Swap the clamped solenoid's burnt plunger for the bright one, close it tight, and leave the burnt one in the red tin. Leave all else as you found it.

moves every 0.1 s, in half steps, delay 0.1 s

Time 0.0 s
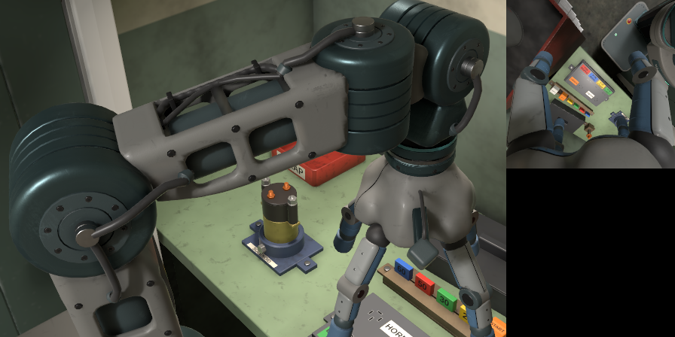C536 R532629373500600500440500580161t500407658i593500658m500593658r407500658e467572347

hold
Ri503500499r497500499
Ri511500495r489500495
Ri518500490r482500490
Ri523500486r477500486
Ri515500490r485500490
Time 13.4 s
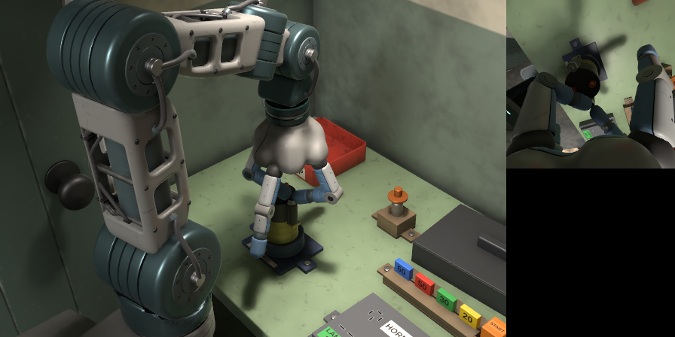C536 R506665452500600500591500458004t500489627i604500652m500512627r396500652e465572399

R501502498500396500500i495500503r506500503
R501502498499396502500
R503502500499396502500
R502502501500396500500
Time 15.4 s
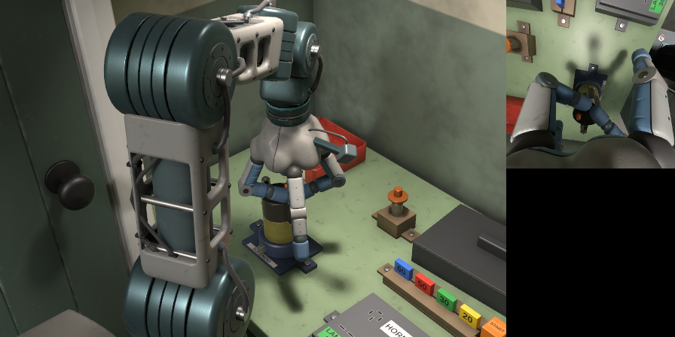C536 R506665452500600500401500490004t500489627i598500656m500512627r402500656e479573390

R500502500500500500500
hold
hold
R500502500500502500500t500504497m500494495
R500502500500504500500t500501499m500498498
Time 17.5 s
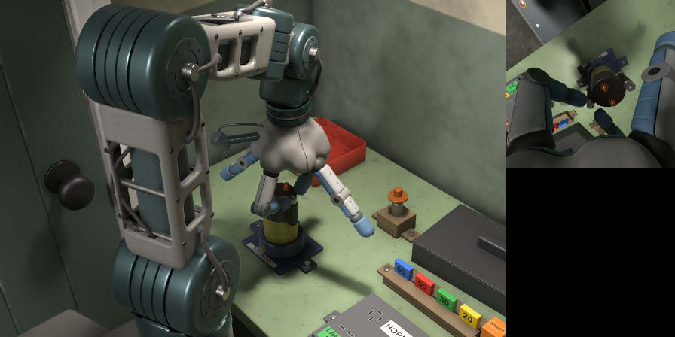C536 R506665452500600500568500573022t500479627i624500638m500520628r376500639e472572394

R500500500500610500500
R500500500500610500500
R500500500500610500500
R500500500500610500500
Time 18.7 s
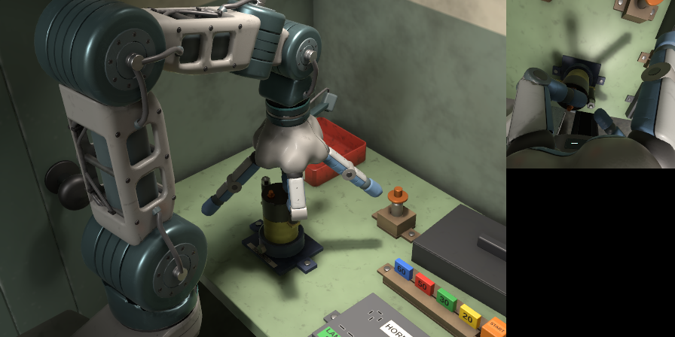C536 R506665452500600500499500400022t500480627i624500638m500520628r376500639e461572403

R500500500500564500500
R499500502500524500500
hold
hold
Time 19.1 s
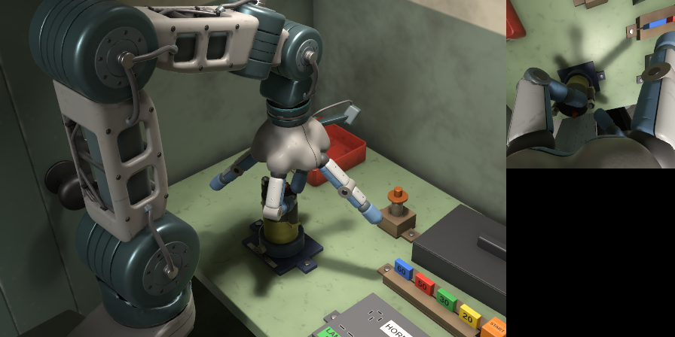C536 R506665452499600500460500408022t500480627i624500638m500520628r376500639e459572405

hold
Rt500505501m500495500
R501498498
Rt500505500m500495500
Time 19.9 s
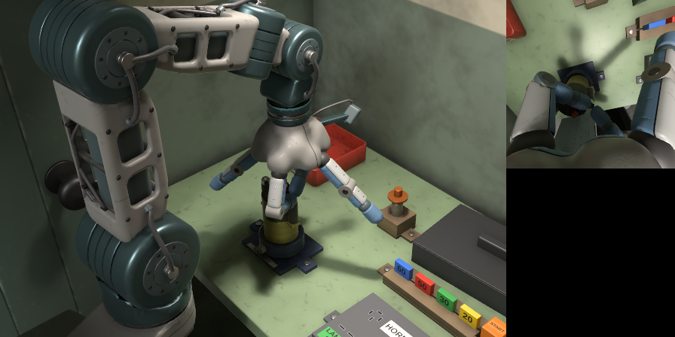C536 R506665452500600500461500408006t500488628i624500638m500513628r376500639e459572405

Rt500501498m500499498
Rt500502497i498500502m500497496r502500502
R500502500500476500500i496500504r504500503
R500500500500434500500i495500505m500496498r505500504
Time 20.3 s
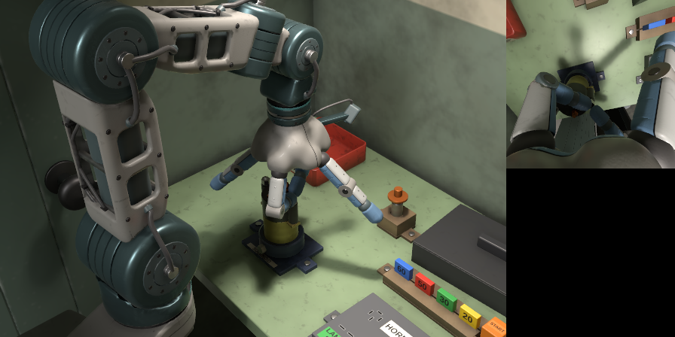C536 R506665452500600500462500407004t500489627i623500639m500512627r377500639e459572405

R500500500500402500500t500503498i495500504m500496497r506500505
R500500500500392500500i495500504r507500505
R500500500500390500500i495500504m500495496r507500505
R500500500500390500500i493500505r507500505
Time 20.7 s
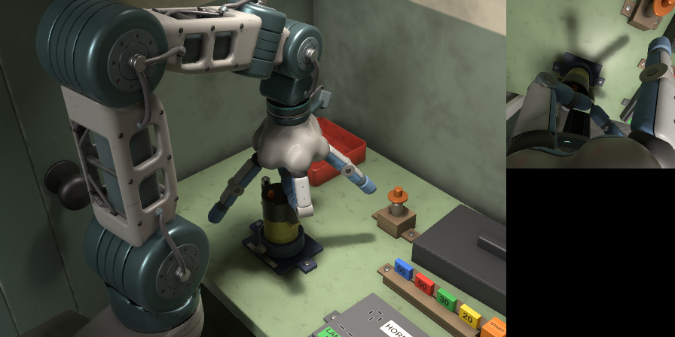C536 R506664452500600500530500405004t500489627i617500644m500512627r385500645e461572402

R498502499500390500500t500504497i493500505m500494495r507500505
R498502499500390500500i493500505r507500505
R501502498502388501500i493500504r507500504
R501502498502388501500i495500503r507500504
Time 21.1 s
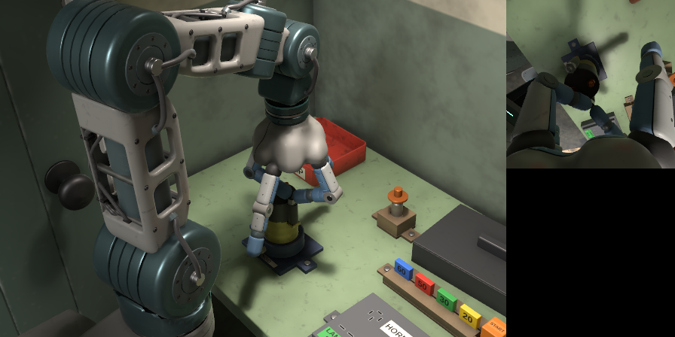C536 R506664452501600500590499456004t500489627i609500650m500512627r393500651e465572399

R501502498500390500500
R501502498500390500500i495500502r505500503e526500485
R501502498500390500500
R501502498500390500500i495500502r503500501
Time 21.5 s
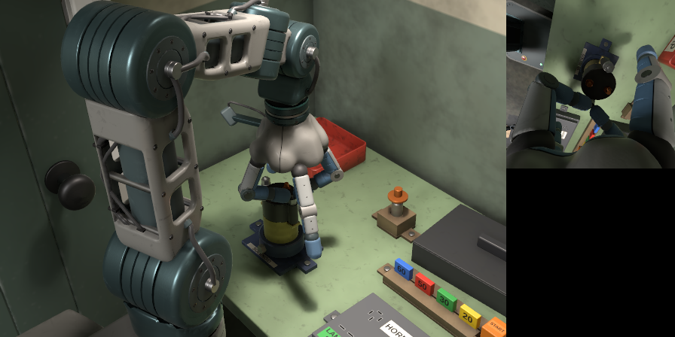C536 R506664452500600500594500535004t500489627i603500653m500512627r399500655e469572396

R501502498500392500500i495500502r501500500
R503502500499390502500
R503502500499390502500r502500501
R503502500500390500500
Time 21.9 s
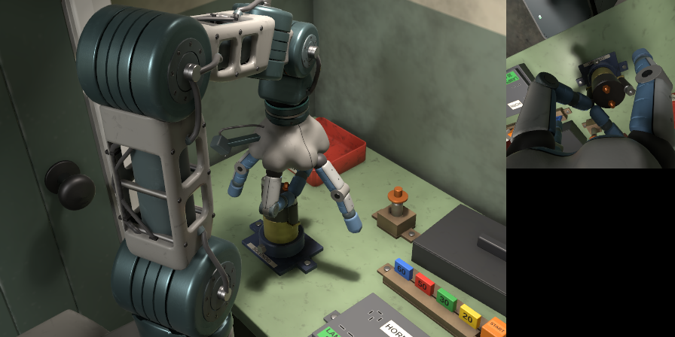C536 R505664452500600500540500592004t500489627i598500655m500512627r401500655e473572393

R503502500500390500500
R503502500500390500500
R503502500500390500500
R502502501500390500500
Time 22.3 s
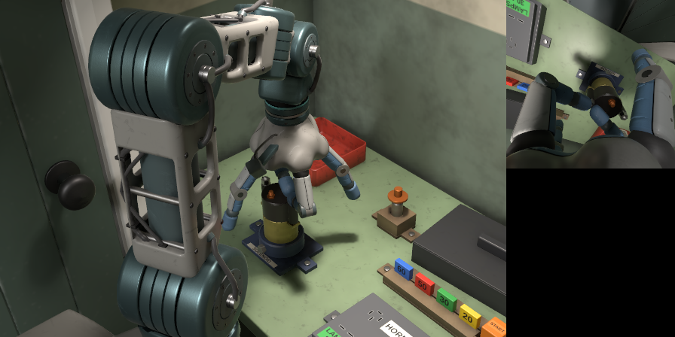C536 R506664451500600500462500592004t500489627i598500655m500512627r403500656e476572392

R502502501500390500500
R502502501500390500500
R502502501500390500500
R502502501500390500500
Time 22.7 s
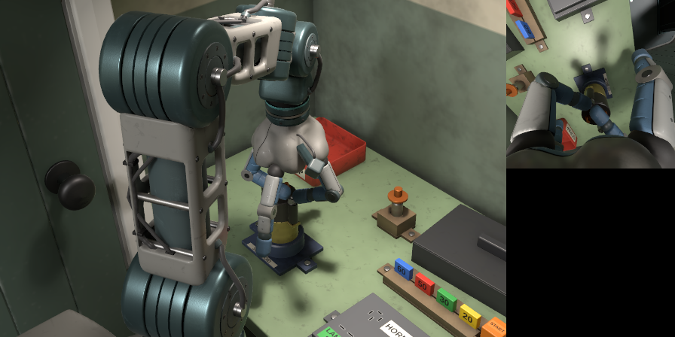C536 R506664451500600500407500537004t500489627i598500655m500512627r403500656e478572390

R502502501500414500500
R502502501500456500500
hold
hold
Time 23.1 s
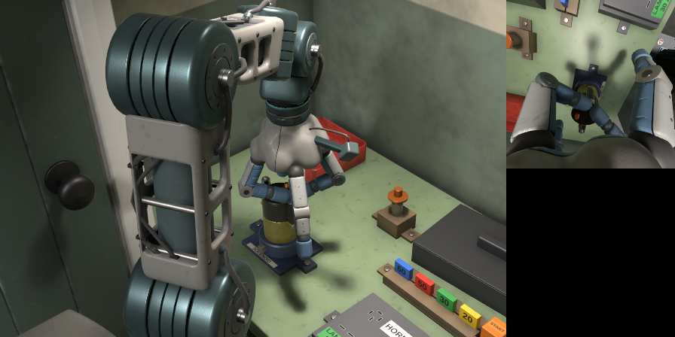C536 R506664451500600500401500488004t500489627i598500655m500512627r403500656e479573390

hold
Rt500502499m500497498
R500502503500504500500t500501500m500501500
R500502503500506500500t500498500m500502500
R500502503500514500500t500495500m500505500
R500502500500548500500t500490500i508500496m500509500r492500496
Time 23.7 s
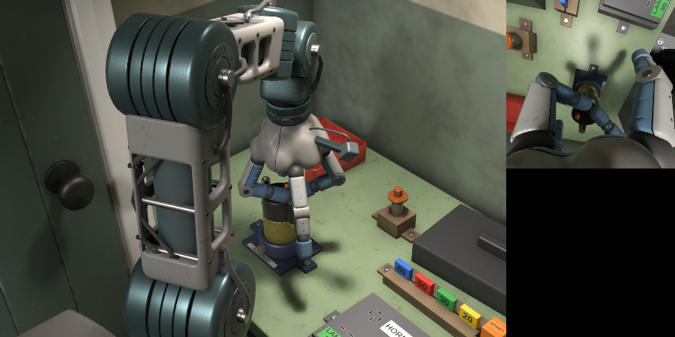C536 R506664452500600500401500489005t500489627i598500655m500512627r403500656e479573390

R500500500500586500500i517500491r485500492
R500500500500606500500i516500491m500504500r483500490
R500500500500610500500t500499500i514500490r486500490
R500500500500610500500i511500491r490500492
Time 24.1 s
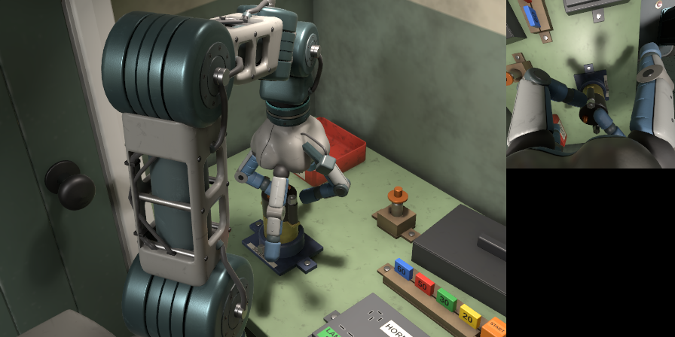C536 R506665452500600500409500540022t500479627i611500649m500520627r391500650e478573391

R500500500500610500500i509500492r490500492
R500500500500610500500i506500495r492500494
R500500500500610500500
R500500500500610500500r498500498
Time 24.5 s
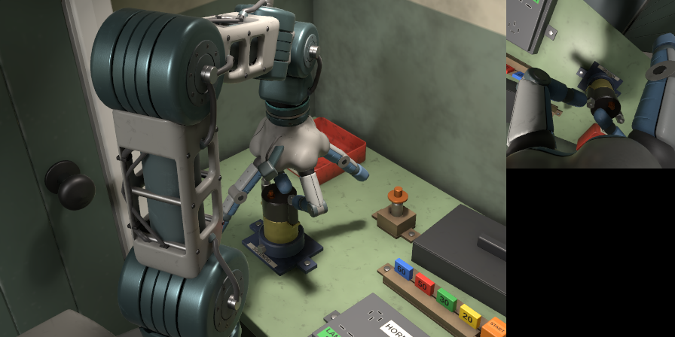C536 R506665452500600500466500594022t500479627i622500639m500520627r378500640e476572392

R500498500500610500500i501500499
R500500500500610500500
R501500498500608500500
R500500500500608500500
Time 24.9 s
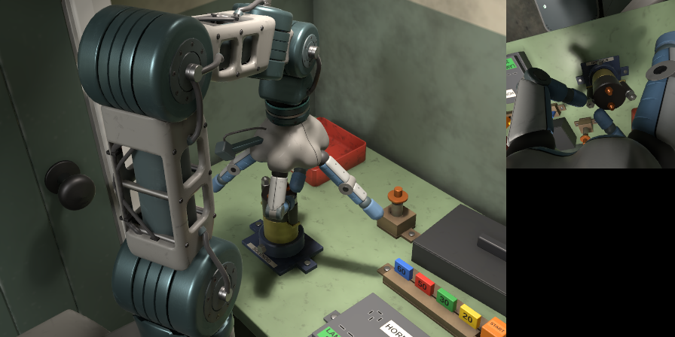C536 R506665452500600500544500590022t500479627i624500638m500520627r376500638e473572394

R500498500500610500500
R500500500500610500500e489500507
R500500500500610500500
R501500498500608500500
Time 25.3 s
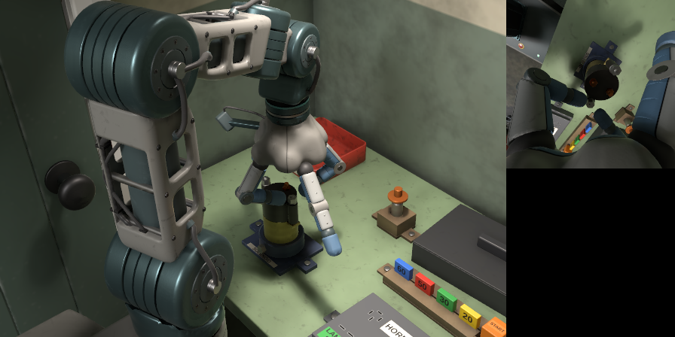C536 R506664452500600500595500531022t500479627i624500638m500520627r376500638e469572396

R500500500500608500500
R499500502500610500500
R500500500501610498500
R500498500501608498500
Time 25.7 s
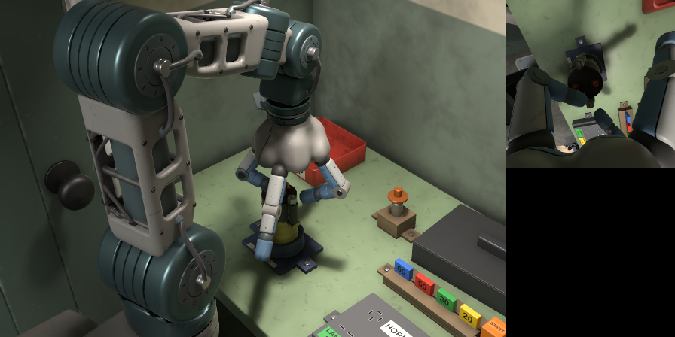C536 R506664452500600500588500453022t500479627i624500638m500520627r376500638e466572399

R500498500500608500500
R500500500500610500500
R500500500500610500500
R500500500500610500500
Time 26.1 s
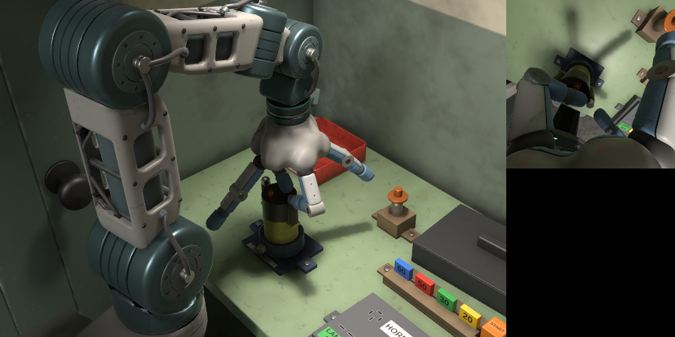C536 R506664452500600500528500404022t500479627i624500638m500520627r376500638e462572402

R500500500500602500500
R500500500500564500500
R500498500500524500500
R500500500
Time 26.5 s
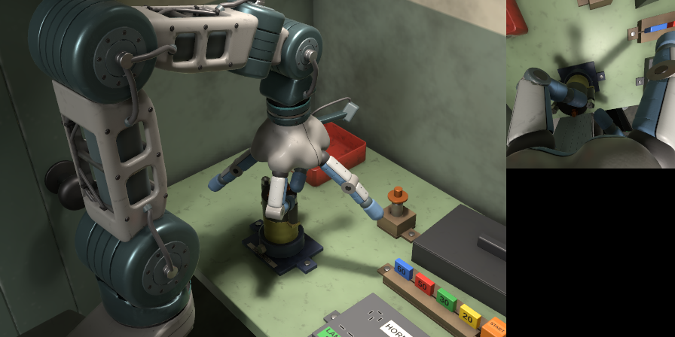C536 R506664452500600500462500408022t500479627i624500638m500520627r376500638e458572405

hold
hold
Rt500505500m500495500
hold
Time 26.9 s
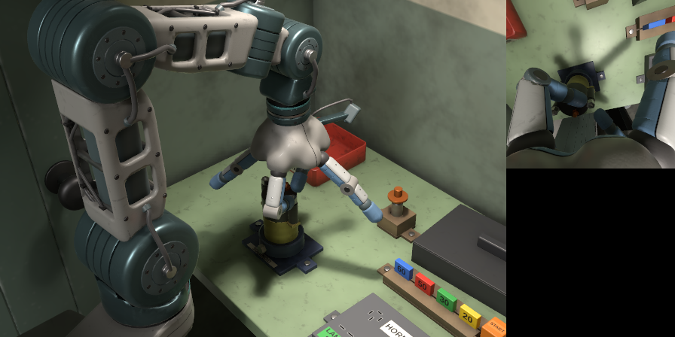C536 R506664452500600500461500408022t500479627i624500638m500520627r376500638e458572405

Rt500505500m500495500
Rt500505500m500495500
Rt500505500m500495500
Rt500505500m500495500
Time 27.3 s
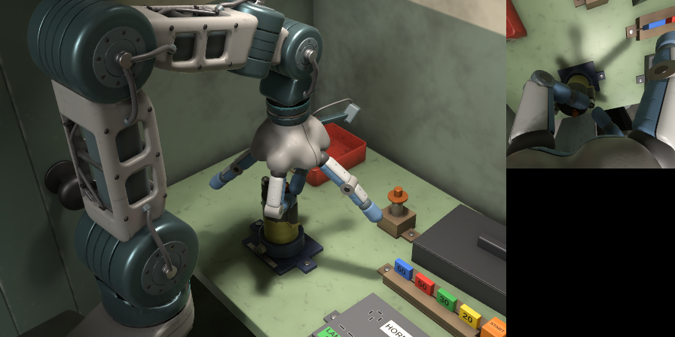C536 R506664452500600500461500408010t500486627i624500638m500515627r376500638e458572405

Rt500505500m500495500
Rt500500499m500499499
Rt500501497i498500502m500497496r502500501
Ri497500503r504500504
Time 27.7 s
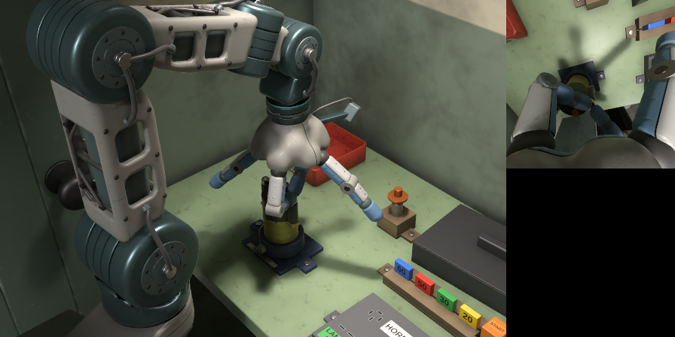C536 R506664452500600500461500408004t500489628i624500638m500512628r376500638e458572405

R500500500500476500500t500503498i496500504m500496497r506500505
R500500500500434500500i494500505r507500505
R500500500500402500500i493500505r507500505e520500480
R500500500500390500500i493500505m500495496r507500505
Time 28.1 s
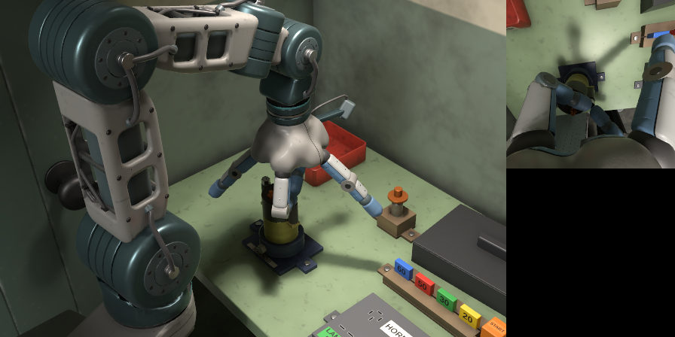C536 R506664452500600500481500402004t500489627i620500642m500512627r382500643e459572404

R501500498500388500500t500503497i493500505r507500505
R501500498500390500500t500504497i493500505m500494495r507500505
R501500498500390500500i493500505r507500505
R501500498500390500500i493500504r507500504
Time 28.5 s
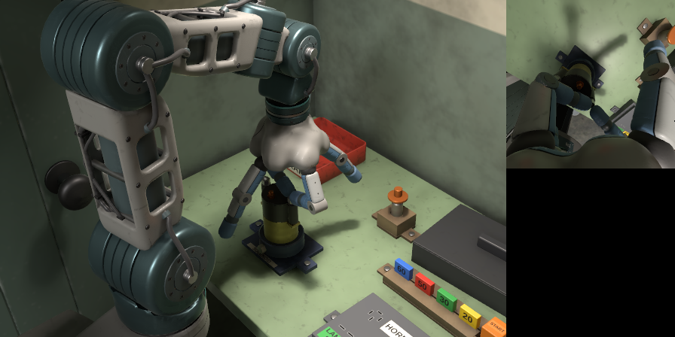C536 R506664452500600500558500418004t500489627i612500648m500512627r390500649e463572400

R501500498500390500500i493500504r508500504
R501502498502390501500i492500504r506500503
R501502498500390503500i493500504r506500503
R501502498499390502500
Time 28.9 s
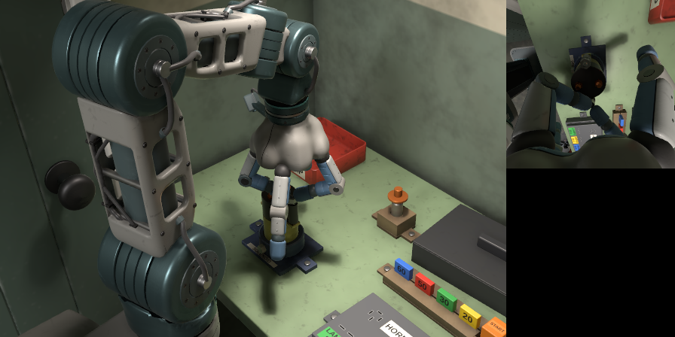C536 R506664452500600500599500485004t500489627i603500653m500512627r398500654e467572397

R501502498500390500500
R503502500500390500500
R503502500500390500500
R503502500500390500500
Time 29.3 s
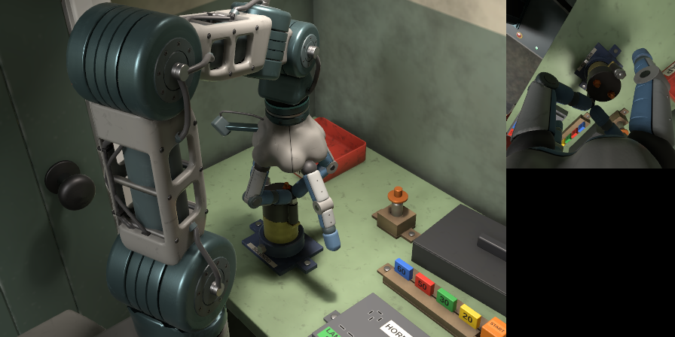C536 R506664452500600500579500561004t500489627i599500655m500512627r402500656e471572395

R502502501500390500500
R502502501500390500500
R502502501500390500500
R502502501500390500500
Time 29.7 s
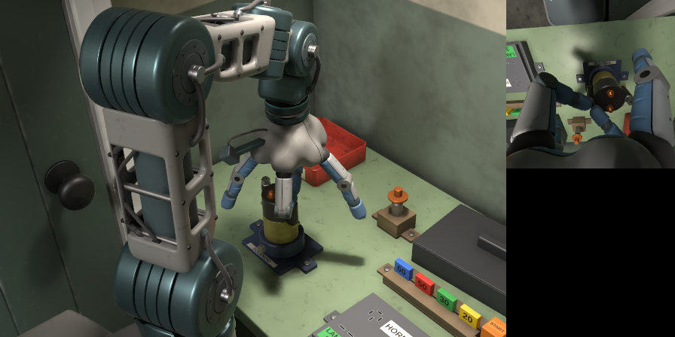C536 R506664452500600500511500599004t500489627i598500655m500512627r402500656e474572392

R502502501500390500500
R502502501499390502500
R502502501500390500500
R502502501500390500500
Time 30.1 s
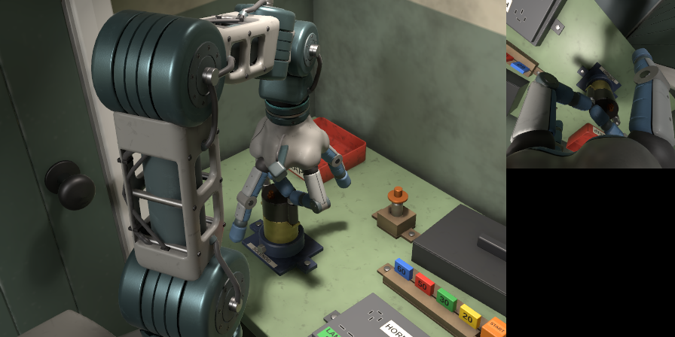C536 R506664451500600500436500577004t500489627i598500655m500512627r402500656e477572391

R502502501500390500500
R502502501500390500500
R500502500500414500500
R500502500500456500500
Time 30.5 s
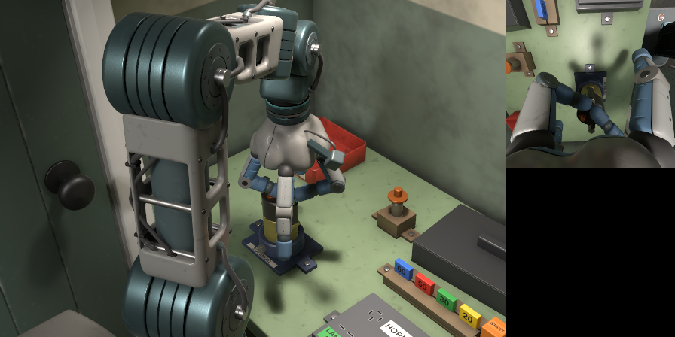C536 R506664452500600500400500507004t500489627i598500655m500512627r402500656e479573390

hold
hold
hold
Rt500502498i499500500m500497497
R500502500500504500500t500500501i501500500m500500501
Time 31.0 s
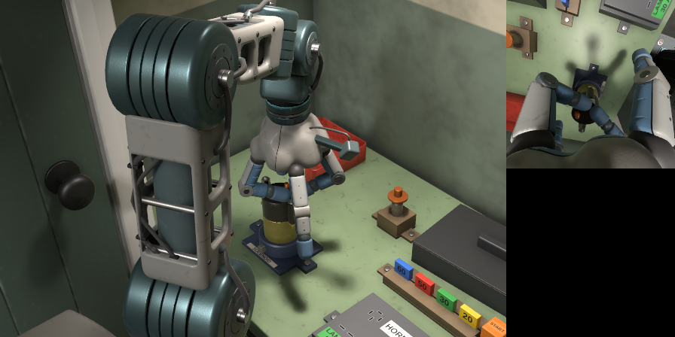C536 R506664452500600500401500488004t500489627i598500655m500512627r402500656e479573390

R500502500500506500500t500498500i501500500m500502500
R500502500500512500500t500495500m500505500
R500502500500546500500t500490500i507500496m500510500r493500496
R502500501500582500500i513500492m500507500r484500490
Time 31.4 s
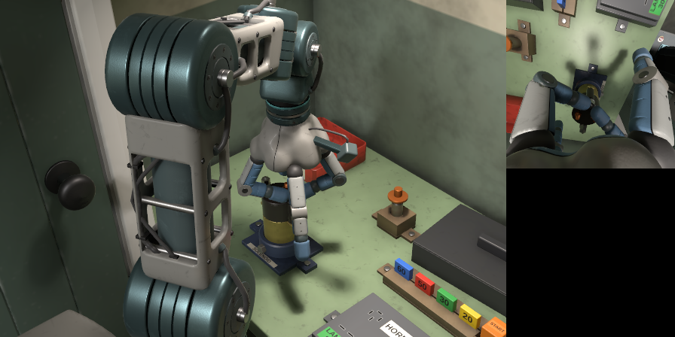C536 R506664451500600500400500495010t500486627i599500655m500515627r402500656e479573390

R500500500500600500500t500495500i518500488r482500489
R500500500500604500500t500499500i514500490r484500489
R500500500500604500500i512500491r488500491
R500500500500604500500i508500493
